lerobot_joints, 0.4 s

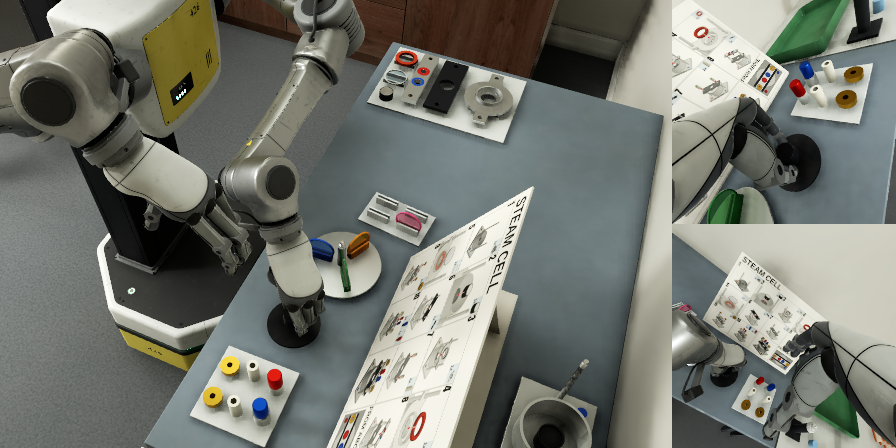R joints 44 125 -14 117 115 -70 29, 461 -475 307, 0 0 -100, 100 0 0, 104, tips 9 -10 133, 25 112 135, 7 113 135, -11 113 131. L joints 109 -5 -86 73 69 -57 72, 539 -393 28, 0 -1 -100, -77 64 -1, 18, tips 15 -27 134, 16 -76 135, 7 -47 80, -11 -44 71. Torso joints 554. Camera 795 -841 933, -23 57 -79, 92 40 1
{"right_j1.pos": 43.6, "right_j2.pos": 124.6, "right_j3.pos": -14.0, "right_j4.pos": 117.3, "right_j5.pos": 115.3, "right_j6.pos": -69.9, "right_j7.pos": 29.3, "right_grip.pos": 100, "right_thumb_x.pos": 8.8, "right_thumb_y.pos": -9.9, "right_thumb_z.pos": 133.1, "right_index_x.pos": 24.9, "right_index_y.pos": 112.2, "right_index_z.pos": 134.9, "right_middle_x.pos": 6.5, "right_middle_y.pos": 112.7, "right_middle_z.pos": 135.4, "right_ring_x.pos": -11.4, "right_ring_y.pos": 113.1, "right_ring_z.pos": 131.4, "left_j1.pos": 108.8, "left_j2.pos": -4.9, "left_j3.pos": -86.4, "left_j4.pos": 72.7, "left_j5.pos": 69.0, "left_j6.pos": -57.1, "left_j7.pos": 72.0, "left_grip.pos": 17, "left_thumb_x.pos": 14.7, "left_thumb_y.pos": -27.0, "left_thumb_z.pos": 134.1, "left_index_x.pos": 16.3, "left_index_y.pos": -76.0, "left_index_z.pos": 135.0, "left_middle_x.pos": 7.1, "left_middle_y.pos": -46.6, "left_middle_z.pos": 79.7, "left_ring_x.pos": -10.7, "left_ring_y.pos": -43.6, "left_ring_z.pos": 71.4, "t1.pos": 554.2}

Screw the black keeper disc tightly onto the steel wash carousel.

{"right_j1.pos": 43.7, "right_j2.pos": 124.7, "right_j3.pos": -14.3, "right_j4.pos": 117.5, "right_j5.pos": 115.3, "right_j6.pos": -69.8, "right_j7.pos": 29.2, "right_grip.pos": 100, "right_thumb_x.pos": 8.8, "right_thumb_y.pos": -9.9, "right_thumb_z.pos": 133.1, "right_index_x.pos": 24.9, "right_index_y.pos": 112.2, "right_index_z.pos": 134.9, "right_middle_x.pos": 6.5, "right_middle_y.pos": 112.7, "right_middle_z.pos": 135.4, "right_ring_x.pos": -11.4, "right_ring_y.pos": 113.1, "right_ring_z.pos": 131.4, "left_j1.pos": 109.8, "left_j2.pos": -4.5, "left_j3.pos": -86.5, "left_j4.pos": 72.9, "left_j5.pos": 70.1, "left_j6.pos": -56.9, "left_j7.pos": 72.0, "left_grip.pos": 0, "left_thumb_x.pos": 15.5, "left_thumb_y.pos": -35.9, "left_thumb_z.pos": 132.2, "left_index_x.pos": 17.1, "left_index_y.pos": -68.0, "left_index_z.pos": 133.7, "left_middle_x.pos": 7.1, "left_middle_y.pos": -46.6, "left_middle_z.pos": 78.8, "left_ring_x.pos": -10.8, "left_ring_y.pos": -43.6, "left_ring_z.pos": 69.9, "t1.pos": 554.8}
